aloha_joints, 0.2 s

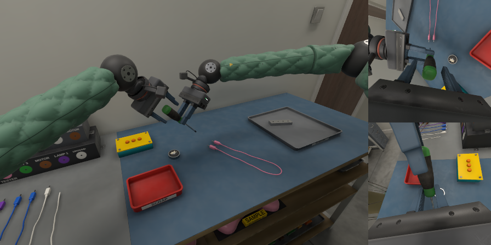R joints 115 45 -108 105 -39 53 -53, 743 -58 178, -9 70 -71, 99 11 -1, 26. L joints 95 40 -75 108 106 -64 -103, 738 -12 227, 11 -65 -75, -9 74 -66, 62. Torso joints 456. Base. Camera 267 210 487, 74 -44 -51, -53 -85 -4
[1.655, 0.699, -1.317, 1.892, 1.856, -1.123, -1.797, 0.57, 1.999, 0.786, -1.890, 1.834, -0.683, 0.927, -0.928, 0.23, 0.456, 0.000, 0.000, 0.000]

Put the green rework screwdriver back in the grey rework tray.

[1.681, 0.721, -1.302, 1.873, 1.919, -1.188, -1.847, 0.60, 1.994, 0.808, -1.890, 1.832, -0.682, 0.943, -0.946, 0.10, 0.456, 0.000, 0.000, 0.000]
